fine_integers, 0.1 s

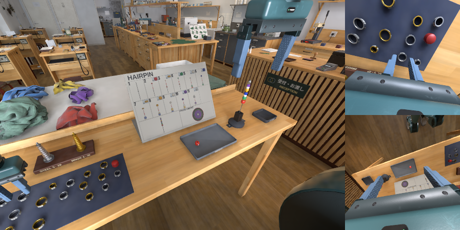R 348 -332 371, 0 0 -100, 0 100 0, 110. L 480 328 32, 1 1 -100, -15 99 1, 32. Base. Camera 111 -32 476, 76 -29 -59, -36 -93 0
34759,-33174,37112,-5,31412,0,11000,48010,32773,3173,-2418,31253,124,3233,0,0,0

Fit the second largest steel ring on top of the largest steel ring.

34765,-33177,37107,-10,31414,-7,11000,48010,32773,2573,-2423,31255,129,3233,-8,16,0
